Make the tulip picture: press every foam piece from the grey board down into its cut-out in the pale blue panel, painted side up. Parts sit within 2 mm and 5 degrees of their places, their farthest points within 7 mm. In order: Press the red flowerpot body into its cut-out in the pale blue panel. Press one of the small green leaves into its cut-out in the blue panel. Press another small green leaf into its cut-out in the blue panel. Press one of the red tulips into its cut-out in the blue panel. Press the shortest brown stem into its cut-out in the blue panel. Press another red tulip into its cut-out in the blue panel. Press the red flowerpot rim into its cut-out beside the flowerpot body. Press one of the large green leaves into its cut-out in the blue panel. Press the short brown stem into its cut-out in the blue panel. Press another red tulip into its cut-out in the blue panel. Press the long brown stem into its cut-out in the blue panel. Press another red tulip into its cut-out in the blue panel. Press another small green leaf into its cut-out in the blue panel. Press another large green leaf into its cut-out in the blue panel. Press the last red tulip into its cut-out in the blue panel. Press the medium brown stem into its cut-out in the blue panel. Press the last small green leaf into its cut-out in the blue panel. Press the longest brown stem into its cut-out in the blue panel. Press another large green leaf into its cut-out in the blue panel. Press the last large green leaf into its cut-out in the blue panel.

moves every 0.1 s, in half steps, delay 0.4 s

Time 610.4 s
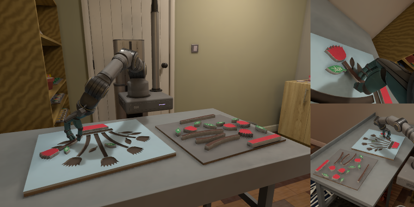C514 R429573414500600500406500534017t512525604i517555606m503554606e472505481

hold
B500501500
B500508500
B500521500
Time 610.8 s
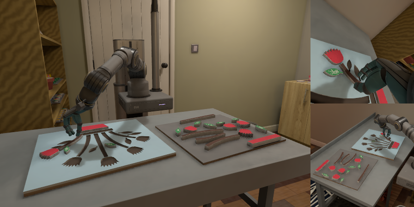C514 R429570414500600500406500534017t512525604i518555606m503555606e472504482

B500536499
B500549499
B501557499
B501561500
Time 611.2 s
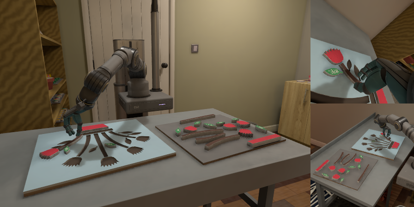C514 R430570415500600501406500534017t512525604i518555606m503555606e475504483

B501561500
B500556500
B500546499
B500534499
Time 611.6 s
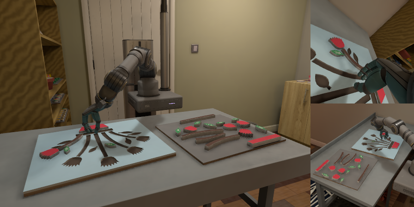C514 R450570421500600500406500534017t512525604i518555606m503555606e496504490

B500519500
hold
hold
hold
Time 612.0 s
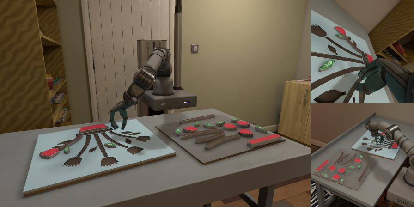C514 R471569429500600500406500534017t512525604i518555606m503554606e515504496

hold
hold
hold
hold
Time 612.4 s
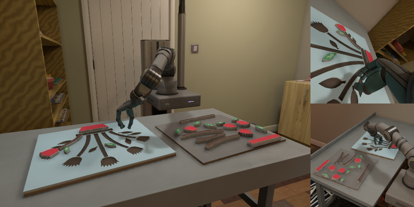C514 R473570429500600500406500534017t512525604i518555606m503554606e517504497

R514498503500498500500t500494500i500505499m500505499
R533498507500494500500t500489500i500511499m500511499
R565498513500490500500t500484500i500515500m500516500
R594496519500486500500t500483500i500517500m500517500
R619496526500482500500
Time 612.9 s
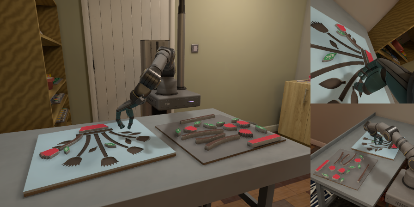C514 R473570429500600500406500534018t512525604i518555606m503555606e517503497

R635496529500480500500
R643496531500478500500
R645496531500478500500
R645494531500478500500
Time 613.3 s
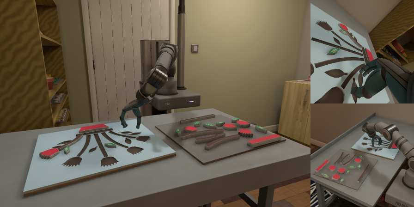C514 R483569431500600500404500529052t512507604i518572605m503572605e524496500

R645494531500478498500
R647496531500478498500
R647496531502478498500
R647496531502478500500e545490527
